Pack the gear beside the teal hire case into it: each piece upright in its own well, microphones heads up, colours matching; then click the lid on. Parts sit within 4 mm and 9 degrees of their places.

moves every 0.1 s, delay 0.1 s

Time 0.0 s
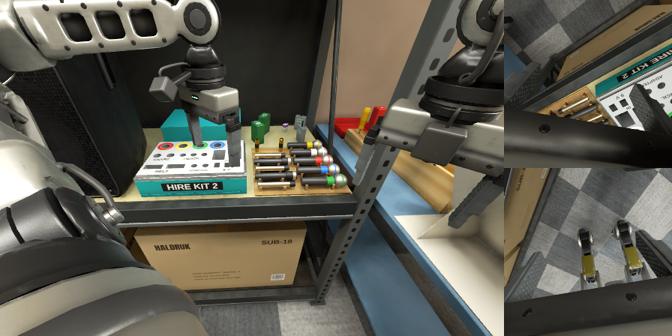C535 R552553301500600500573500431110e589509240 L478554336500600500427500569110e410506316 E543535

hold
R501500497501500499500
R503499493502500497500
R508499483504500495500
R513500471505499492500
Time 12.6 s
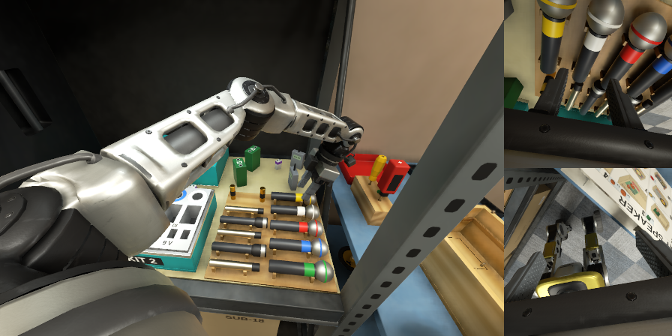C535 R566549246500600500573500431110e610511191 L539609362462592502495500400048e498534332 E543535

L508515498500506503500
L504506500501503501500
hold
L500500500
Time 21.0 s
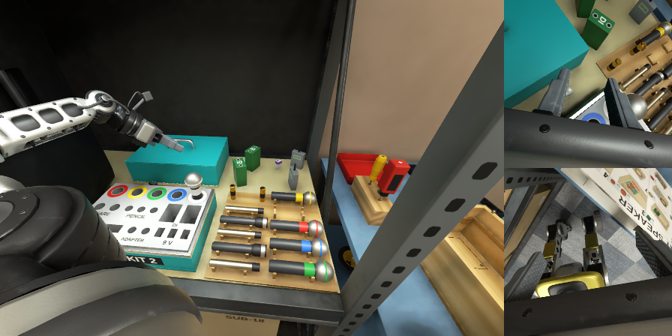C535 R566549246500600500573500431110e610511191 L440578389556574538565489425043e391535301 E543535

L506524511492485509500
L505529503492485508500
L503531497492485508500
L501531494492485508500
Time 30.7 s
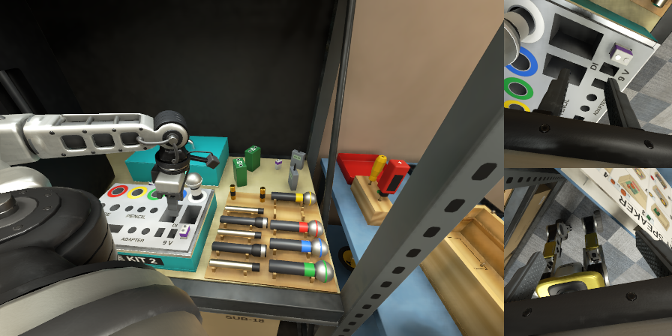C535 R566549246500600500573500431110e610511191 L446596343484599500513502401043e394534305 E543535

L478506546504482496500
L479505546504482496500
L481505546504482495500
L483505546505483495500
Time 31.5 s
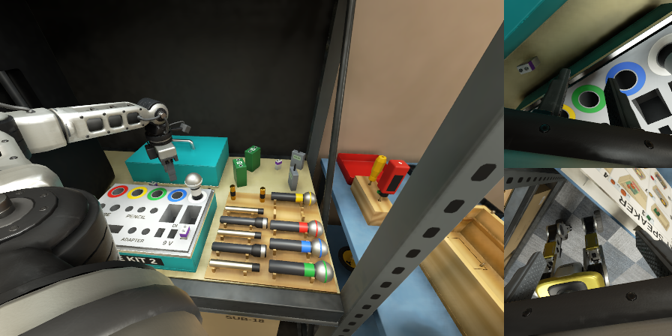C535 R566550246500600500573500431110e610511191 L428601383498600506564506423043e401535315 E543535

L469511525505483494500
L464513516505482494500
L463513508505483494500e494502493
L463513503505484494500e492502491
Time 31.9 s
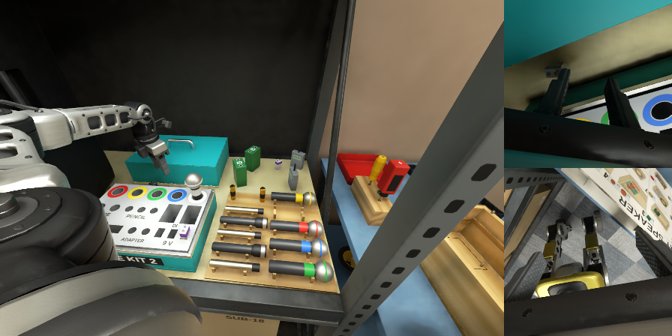C535 R566550246500600500573500431110e610511190 L415606392504599512581504441043e401535316 E543535

L469510500504487495500e493501492
L478507499503491497500e495500495
L488504499502494498500
hold
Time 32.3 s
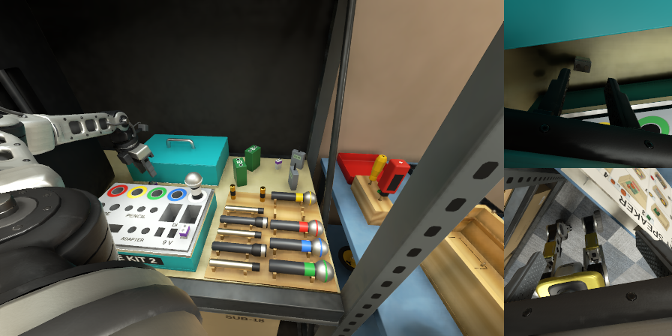C535 R566549246500600500573500431110e610511191 L402610393508598518591500458043e399536313 E543535

hold
hold
L501511502
L501523504499500501500
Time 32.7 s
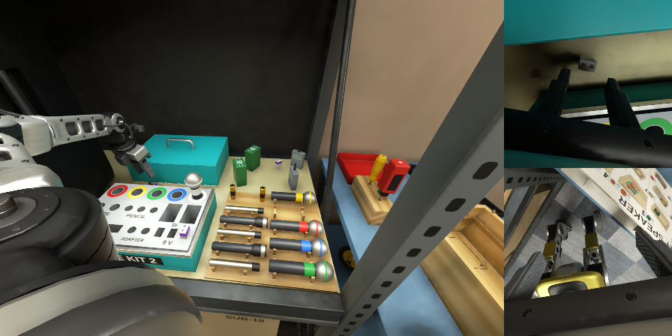C535 R566549246500600500573500431110e610511191 L401610393509598520592500461043e399536314 E543535

L502529505
L502528505
L501521504
L501512503
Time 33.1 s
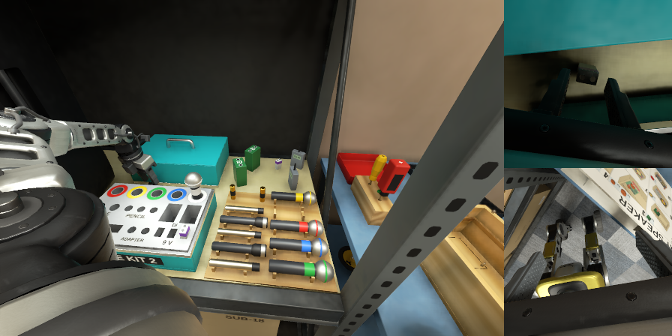C535 R566549246500600500573500431110e610511191 L402622395508598518592500461043e405538320 E543535

L500505501
L500501500
L500500500
L500500500500500500460
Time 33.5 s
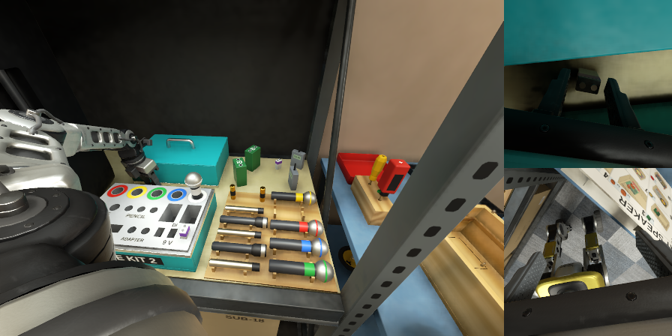C535 R566549246500600500573500431110e610511191 L402625395508598519592500461043e406538321 E543535

L500500500500500500460
L500500500500500500474
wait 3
L500497500
L501492500500501500500
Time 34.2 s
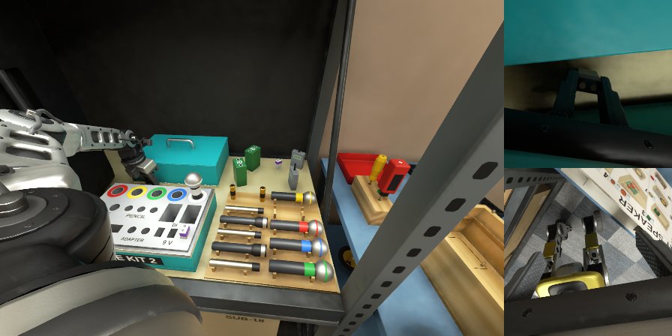C535 R566549246500600500573500431110e610511191 L402624395508598519592500461025e405538321 E543535

L503480499500505500500
L506468496500510500500
L513459491500515499500
L519456487499518499500
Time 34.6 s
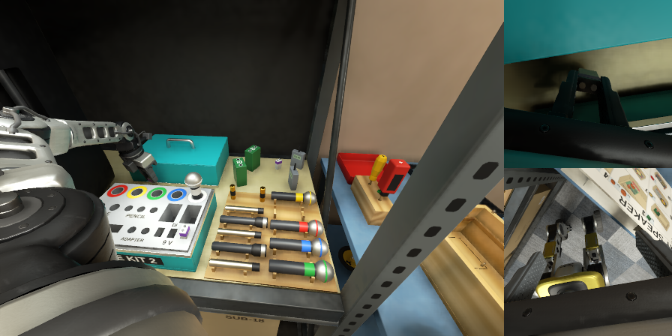C535 R566549246500600500573500431110e610511191 L404614394510598518587500451025e400536315 E543535

L523457482499518500500e485498480
L526460477500518500500e485500479
L528465472500519500500e487500478
L529471467499519500500
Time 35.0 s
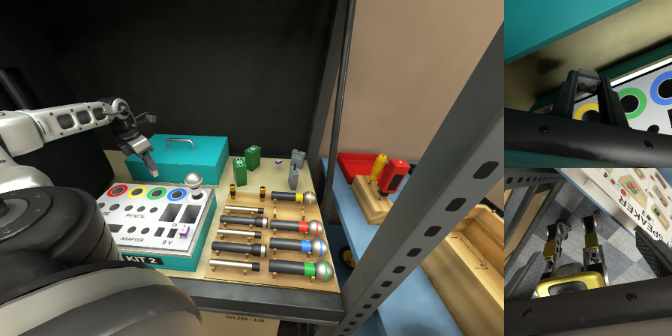C535 R566549246500600500573500431110e610511191 L414595385514598515570501429025e394535305 E543535

L529478462499519499500
L529484458499519499500
L528492455499519499500
L526499453499519499500e491503476
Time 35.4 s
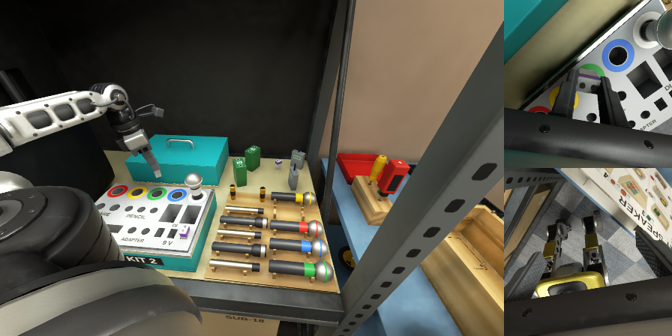C535 R566550246500600500573500431110e610511191 L425587371517598511550501413025e390534297 E543535

L524505453499519499500
L522511453499519499500
L521517453498519500500
L520520455499519500500e496502481
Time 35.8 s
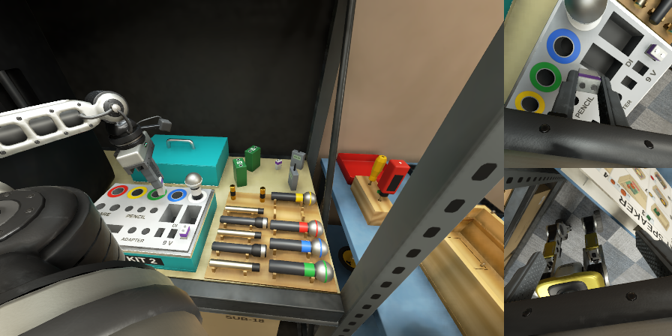C535 R566550246500600500573500431110e610511191 L435588350519598506523501403025e386535286 E543535

L519521461499517499500
L517520467499515499500
L513516476499511500500
L509510486500507500500
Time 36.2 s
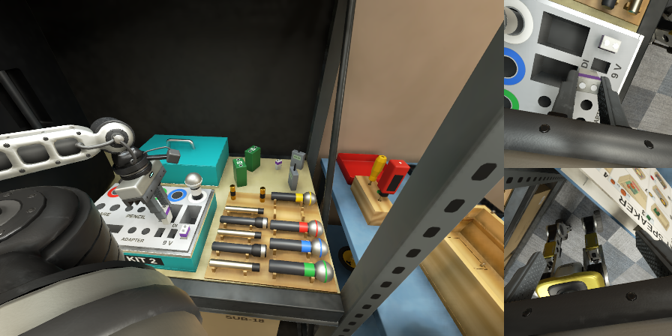C535 R566550246500600500573500431110e610511191 L444597333520598500497500400025e385535279 E543535

L504505494
hold
hold
hold
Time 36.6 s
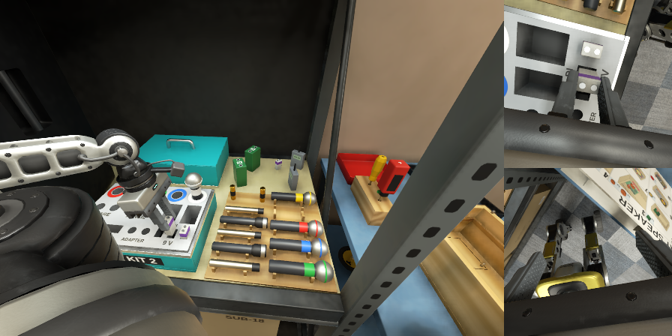C535 R566550246500600500573500431110e610511191 L446600329520598498491500400025e385534279 E543535

L500501501
L500503501
L501505500
L501508500
L500513500e501504504
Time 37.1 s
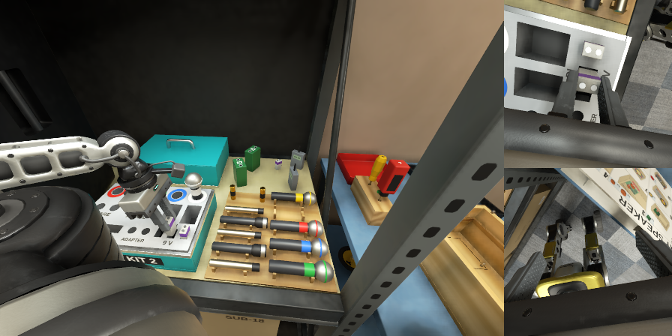C535 R566550246500600500573500431110e610511191 L446602329520598498491500400025e385534280 E543535

L500516501
L500513500
L500508500
hold
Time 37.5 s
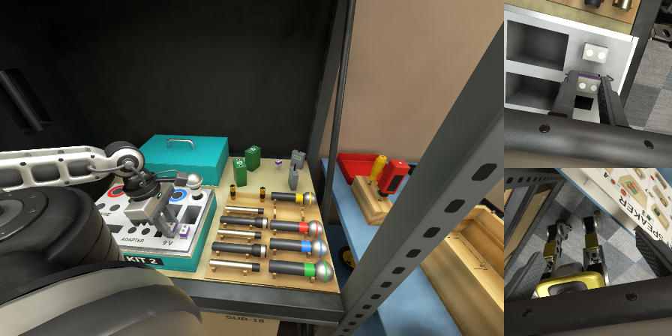C535 R566550246500600500573500431110e610511190 L446607329520598498491500400025e385535281 E543535

hold
hold
L500500500499501500510
L500500500499501500508
L500500500500500500500
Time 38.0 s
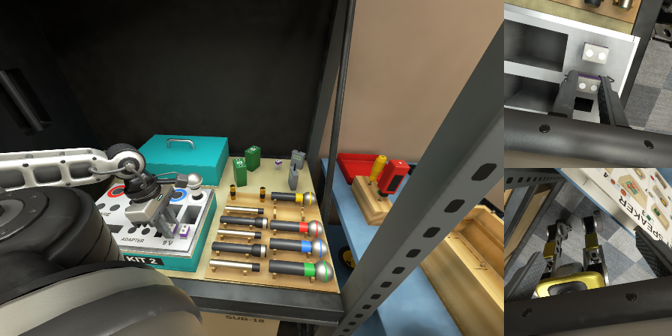C535 R566550246500600500573500431110e610511191 L446608329520598498490500400025e385535282 E543535

hold
hold
hold
L500497500
